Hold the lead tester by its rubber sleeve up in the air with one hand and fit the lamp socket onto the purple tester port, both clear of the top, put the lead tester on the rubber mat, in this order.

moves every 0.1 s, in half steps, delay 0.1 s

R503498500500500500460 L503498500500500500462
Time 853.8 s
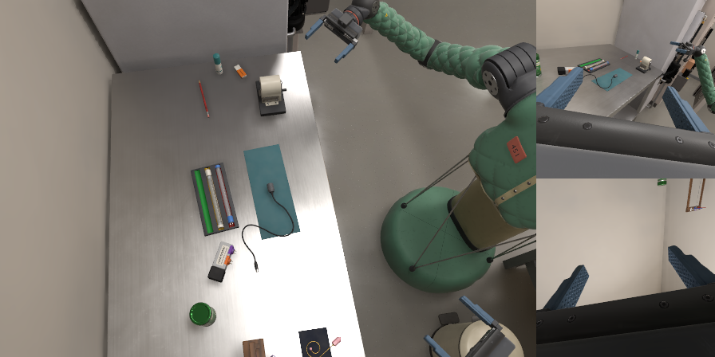C567 R533746458432507427573513433110e659829519 L587734261434507575575495566110e712817202

R498502489504498498460 L492500504
R490506473510496497460 L473504510
R475516448518492496460 L446510521
R463528425526488491472 L420518529
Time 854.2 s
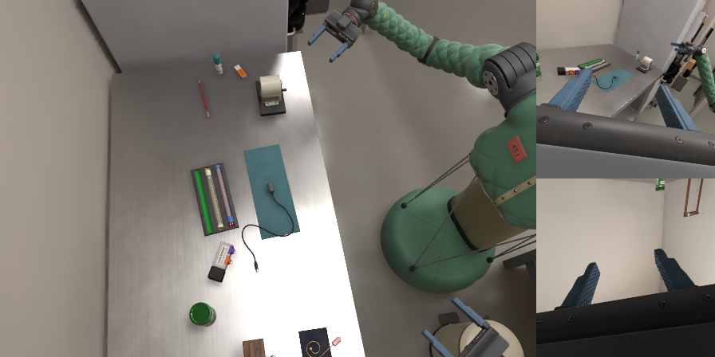C567 R531748455433511427574515435065e657827521 L583735263434507575575495566078e710817202

R456536410531484488500 L405524533499494492500
R458538407534484487500 L409524531497488483500e426472484
R460538405534482487500 L417524527497484476500e429462479
R461540406533482489500 L424526524498480472500e431458480
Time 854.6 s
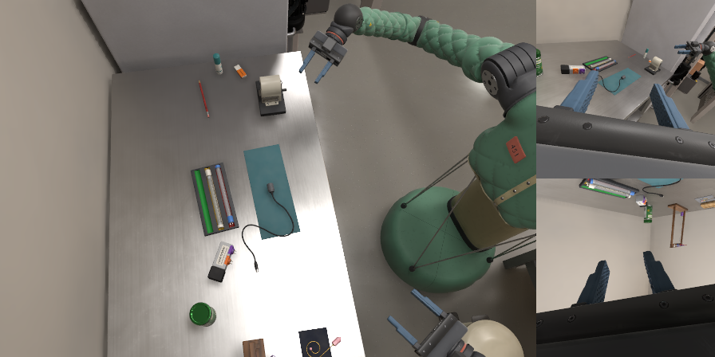C567 R521756436443533425582522448048e643811533 L563740270432513572571490570072e695813200

R465538418527482490500 L433524519497478473500
R473534431524484490500 L445520515497480476500
R479528443520488492500 L455516512497484480500
R481524450519488494500e427382517 L461514509497484483500
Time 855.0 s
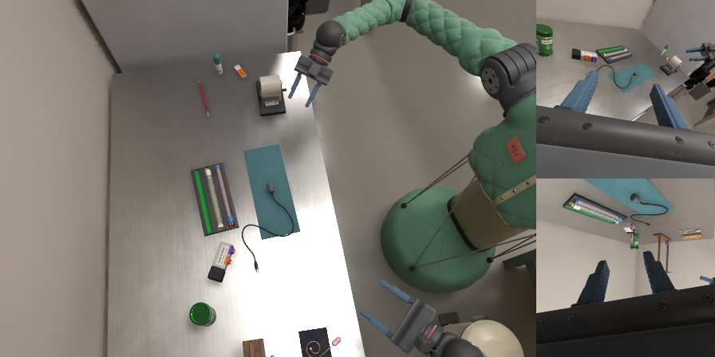C567 R513765418457553427590523463048e621780542 L548746274426529561557479579072e680805197

R485520460513490495500e440378516 L470512508498486486500
R488516472511492495500e450422501 L477510505500490490500
R492514477510494497500e456488483 L481506506500492490500
R491514474510494497500e451538465 L480506508500492490500
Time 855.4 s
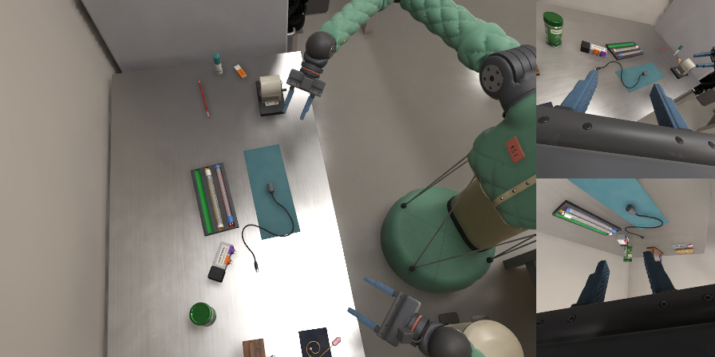C567 R510769412463560429593523471048e613764544 L543749276424535555550475583072e674804197

R490514473508494496500e448566453 L478508507500490490500
R489516470509492494500e445580443 L477510505500490490500
R486526458515488493500e430592426 L467514508499486487500
R478534445517484493500e415582413 L455518512497482483500
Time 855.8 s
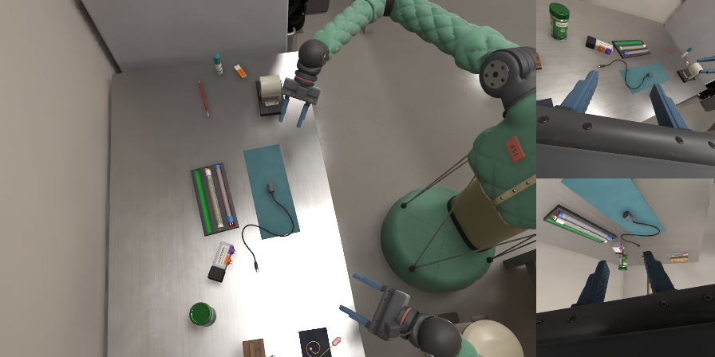C567 R507774405470567432595521479048e600778534 L536751278423542549540472587072e665803199

R473544434521482491500e406568404 L445524515498478479500
R469552429525480489500 L438528518499474477500
R468560424526476487500 L433530519499470477500
R470568422526474484500 L430532519497468476500
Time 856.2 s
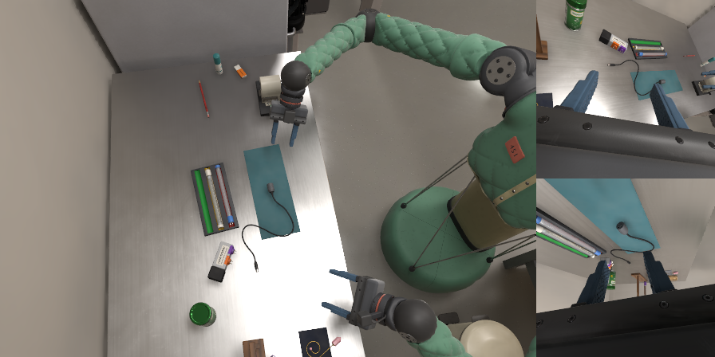C567 R501784393483578440598516494048e586787520 L525757281424553537522468592072e653802204

R472570429525476486500 L432532520496468478500
R473572434525476486500 L432532520496466478500
R476566444521478488500 L432534520495464479500
R484552457514484490500 L433534519497464480500
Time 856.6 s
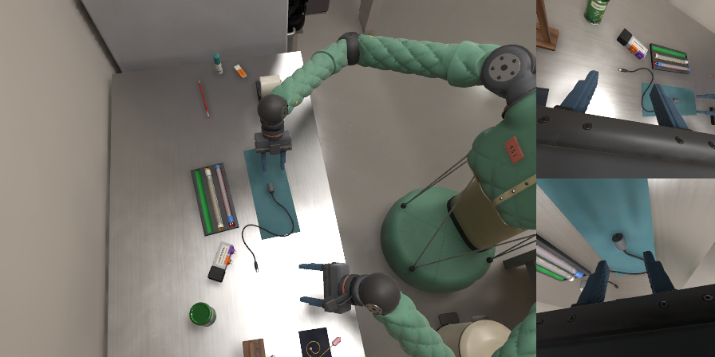C567 R494799379502588453599505513048e570793499 L510764285427566518495469595072e635800213

R491536471509490494500 L434536520496464482500
R497520483 L434534520496464482500
R499508492 L434536520494464484500
L437536519495464487500e428472559
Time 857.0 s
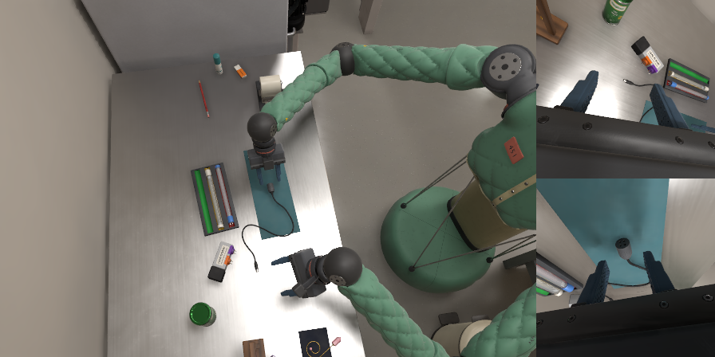C567 R492807373509590458598500520048e564795489 L495772290435576498467474591072e619797225

L437536519494462488500e431448542
L436538518494462488500e430426533
R501496498 L438538515494462488500e431418535
L438540518493462490500e430418546
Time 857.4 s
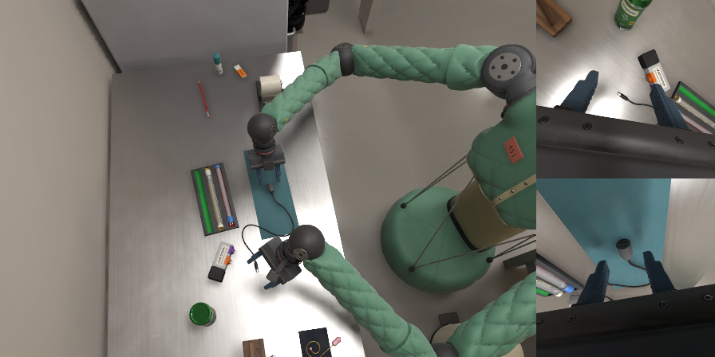C567 R491807373508590458598500520048e564795489 L481781294445581478442482579072e605787234

L441540517491462491500e431422556
L440540519490464493500e431426569
L441540517490464493500e432428582
L441542517489462495500e432428596
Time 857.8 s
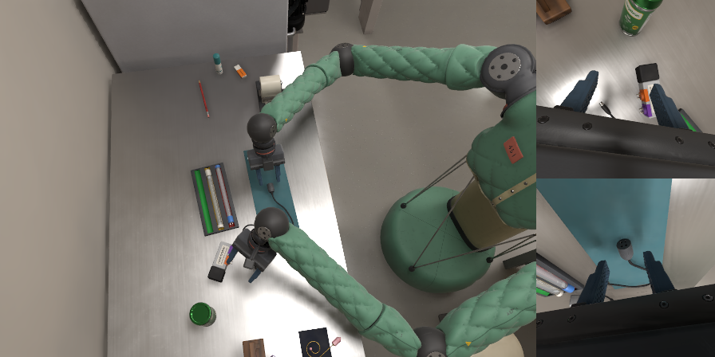C567 R491807373508590458598500520048e564795489 L468790298459582459422491562072e592770243

L444544517488462496500e434436610
L448542517488464496500e438446625
L454538516490470497500e449472631
L464530513493478500500e464492617
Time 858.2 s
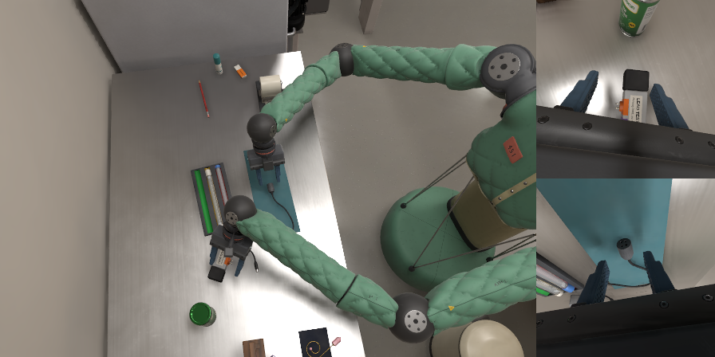C567 R491807373508590458598500520048e564795489 L455800301475578443408499539072e579756262

L477524508496488499500
L488514504497494500500
R504496498 L495508504
hold
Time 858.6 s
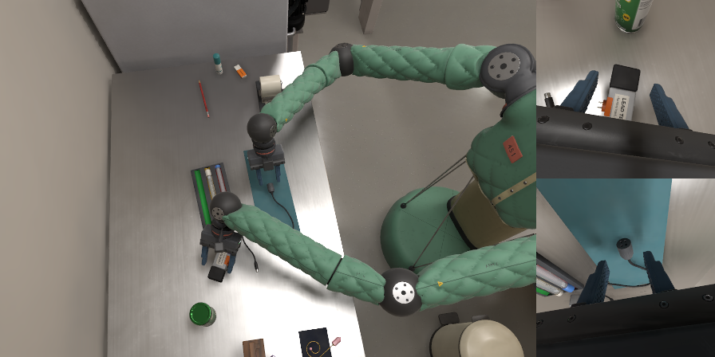C567 R491807373508590458598500520048e564795488 L450805302481576438405500530072e575755277

hold
hold
hold
R503496500 L503496500
hold
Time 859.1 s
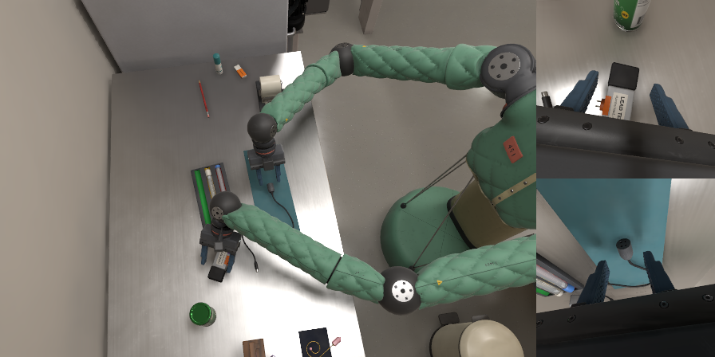C567 R491807373508590458598500520048e564795489 L450805303480576438405500531072e574755278

R504494498
R505492496
hold
hold
hold
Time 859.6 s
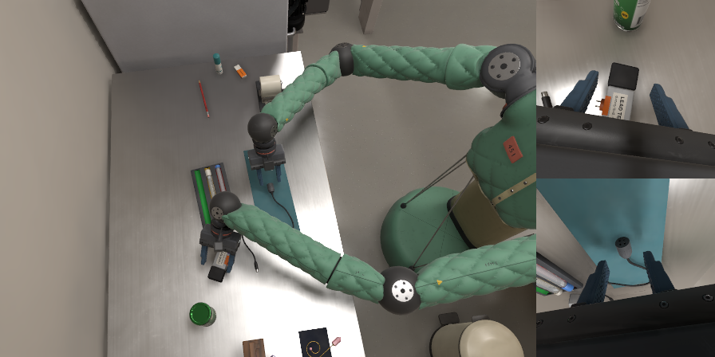C567 R492807373508590458598500520048e564795489 L450805303480576438405500531072e574755278

R502504497502500501494 L503506492500500500492
R503512492 L500514483
R505524486 L497526473
R505530486 L496534470
R505530489 L497536473502502501500
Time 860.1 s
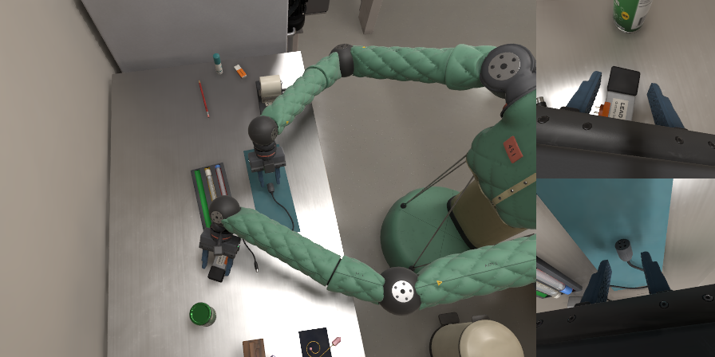C567 R492810371508591459598500520042e564796488 L449808300480576438405500531064e575756278

R503524492 L499530480
R503516495 L503518490
R503508500 L503510495
R503502500
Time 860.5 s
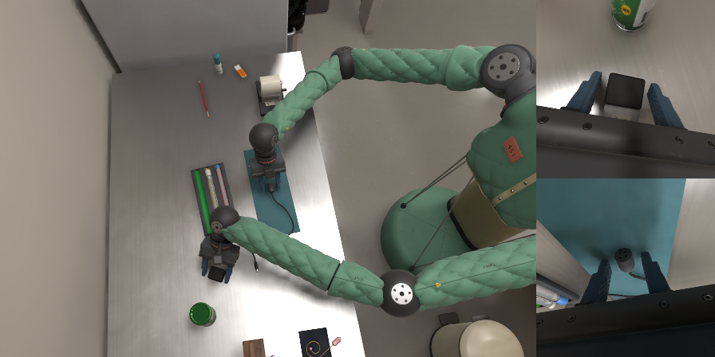C567 R492816370508591459598500520042e565798487 L448815296480577439405500531064e575759277

hold
R503496500500500500460 L504496498500500500460
R503496500500500500460 L504496498500500500460
R503496500500500500460 L504496498500500500460
